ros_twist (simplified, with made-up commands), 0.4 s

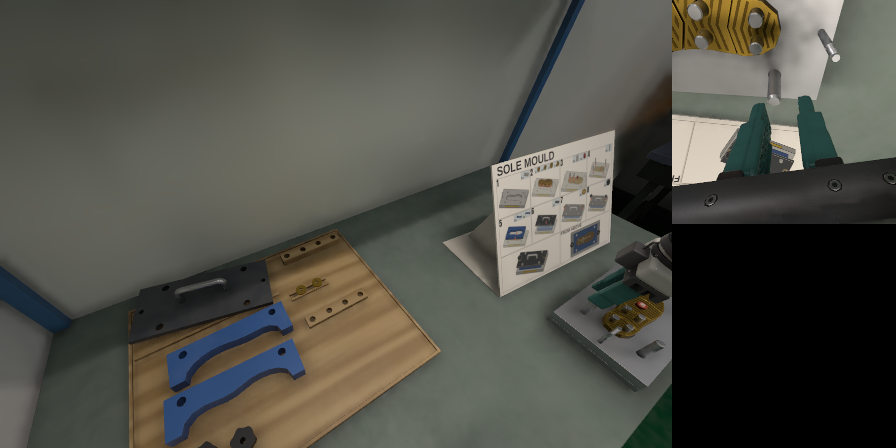R 456 -430 101, 20 2 -98, -17 99 -1, 27. Base. Head -35 42. Camera 510 147 539, 61 -42 -67, -57 -82 0

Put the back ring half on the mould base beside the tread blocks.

twist: {linear: {x: 0.138, y: 0.183, z: 0.049}, angular: {x: -0.01, y: 0.08, z: 0.45}}
gripper: {position: 0.055}
cmd_vel: {linear: {x: 0.000, y: 0.000}, angular: {z: 0.000}}
head: {pan: 0.00, tilt: 0.00}
